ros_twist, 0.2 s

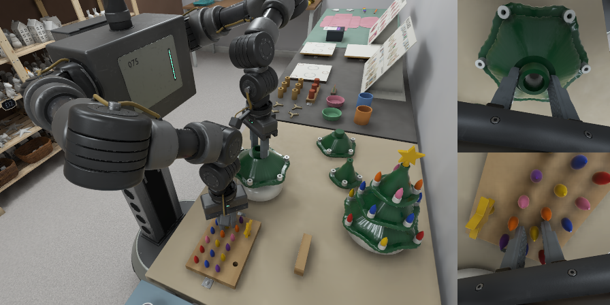R 457 -169 852, -1 0 -100, -67 -74 0, 22. L 457 32 971, 0 0 -100, -85 53 0, 41. Base. Camera 723 -514 1460, -44 64 -63, 86 51 -8

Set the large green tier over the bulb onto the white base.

right_twist: {linear: {x: 0.000, y: 0.000, z: 0.000}, angular: {x: 0.00, y: 0.00, z: 0.00}}
right_gripper: {position: 0.022}
left_twist: {linear: {x: -0.003, y: -0.003, z: -0.089}, angular: {x: 0.00, y: 0.00, z: 0.00}}
left_gripper: {position: 0.031}
cmd_vel: {linear: {x: 0.000, y: 0.000}, angular: {z: 0.00}}
